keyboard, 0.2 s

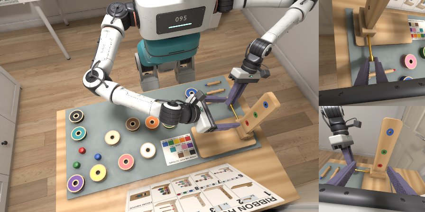R 258 625 317, 88 42 23, 26 0 -97, 100. L 323 744 426, -22 88 -41, -91 -34 -25, 17. Base. Camera 799, -1 88 48, 100 1 0

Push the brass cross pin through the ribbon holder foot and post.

L> d4 r1 s15 x16
